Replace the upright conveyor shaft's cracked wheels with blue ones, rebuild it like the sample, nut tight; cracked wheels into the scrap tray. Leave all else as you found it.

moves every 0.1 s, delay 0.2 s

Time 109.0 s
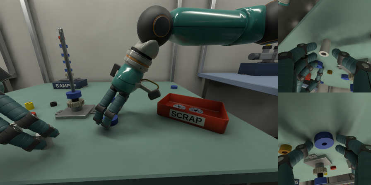C518 R479537310453588502477490403045t500468645i512530647m488530647e580478321 L452534291543587524428517567027t500522644i512477646m488478646e373444241 E481518

Lt500497501i500504501m500504501
L501501500t500495500i500505500m500504500
Lt500498499i500502499m500501499
L500500500499500500500t500495498i500504498m500504498
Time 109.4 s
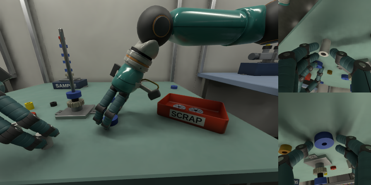C518 R479537310453588502477490403045t500468645i512530647m488530647e580478321 L452535291543587524428517567020t500518646i512482647m488482647e373444241 E481518

Lt500499500i500502500m500501500
Lt500496499i500504500m500504500
Lt500493498i500506498m500505499
L500499500t500492497i500507497
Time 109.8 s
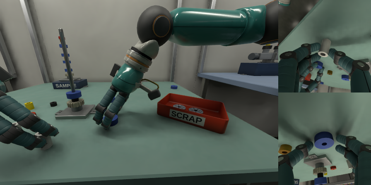C518 R479537310453588502477490403045t500468645i512530647m488530647e580478321 L452535291543587523428518567013t500515645i512484646m488485646e373444241 E481518

L500491500i500508497m500505498
L500479500500499500500
L500465503500496500500i500509497e500481486
L500455506500492500500m500501500e502477484
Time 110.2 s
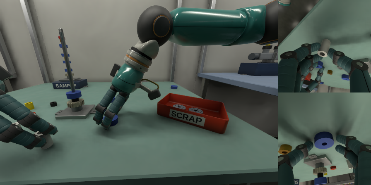C518 R479537310453588502477490403045t500468645i512530647m488530647e580478321 L452533291543587523428518567009t500513644i512485646m488489645e373444240 E481518

L499451510500489500500e502479484
L499450515500488500500e503481488
L498450519500488500500e506481493
L498451522500488500500e508481497
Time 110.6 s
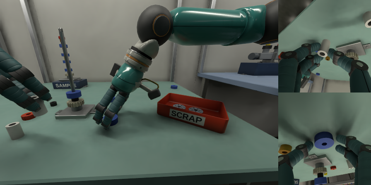C518 R479536310453588502477490403045t500468645i512530647m488530647e580478321 L451515293540587528421517558008t500513644i512485646m488491645e373435234 E481518

L498452524500488500500e509482500
L497453526500488500500e511483504
L497454528500488500500
L497456529500487499500e511489511
